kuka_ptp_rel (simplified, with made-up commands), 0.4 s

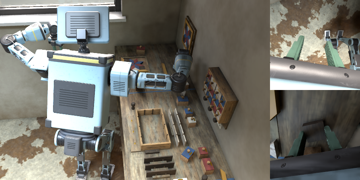R joints 114 93 -83 94 -90 90 -37, 392 -611 21, 0 0 -100, 62 -78 0, 43. L joints -35 112 81 122 105 -96 40, 415 319 114, -1 0 -100, -25 -97 1, 49. Torso joints 353. Base. Camera -1088 -492 1211, 73 10 -68, 16 -99 2

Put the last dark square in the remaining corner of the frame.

R: PTP_REL {A1 2.59, A2 -0.77, A3 5.38, A4 -0.67, A5 0.28, A6 7.96, A7 0.39}
R: GRIP(34.7)
